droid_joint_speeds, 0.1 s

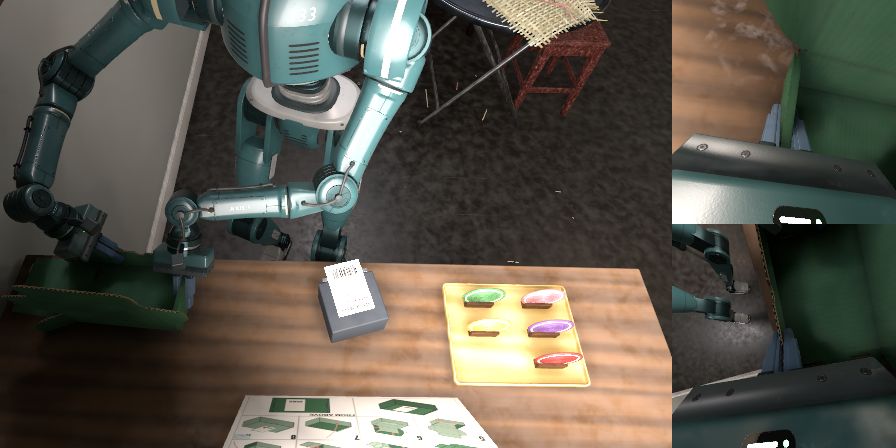R joints 41 45 -48 79 84 -82 -83, 472 -244 45, -9 45 -89, 98 22 1, 3. L joints 39 -7 -67 69 -5 -83 77, 516 -69 27, 62 12 -77, 20 -98 1, 10. Torso joints 429. Base. Camera 755 300 939, -50 -12 -86, -30 95 5

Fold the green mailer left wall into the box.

[-0.04, 0.05, -0.01, 0.28, -0.08, 0.04, 0.31, 1.00, -0.05, 0.25, -0.01, 0.49, -0.03, -0.12, -0.06, 0.95, 0.000, 0.000, 0.000, 0.00]
